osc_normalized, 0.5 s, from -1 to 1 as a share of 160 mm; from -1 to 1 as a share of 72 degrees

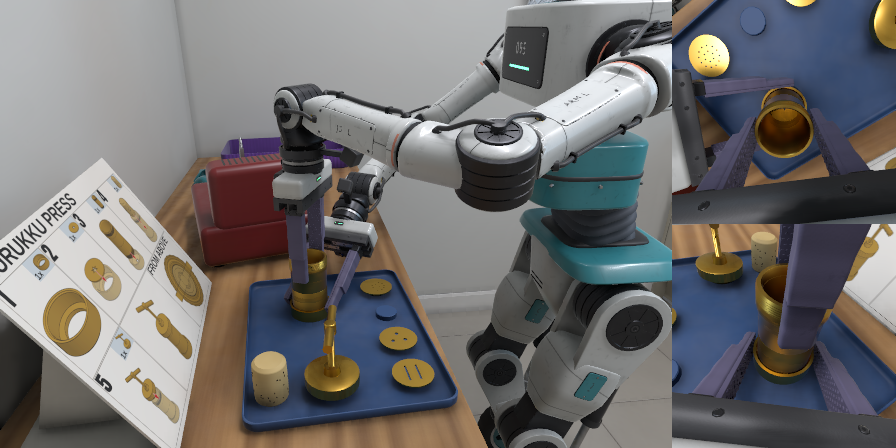R 535 202 24, 38 76 -52, 89 -45 0, 69. L 534 203 95, 0 0 -100, 32 95 0, 63. Base. Camera 477 911 461, 1 -92 -38, -100 0 -3

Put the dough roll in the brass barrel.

[0.000, 0.000, 0.000, 0.000, 0.000, 0.000, 0.08, 0.000, 0.000, 0.000, 0.000, 0.000, 0.000, -0.18, 0.000, 0.000, 0.000]
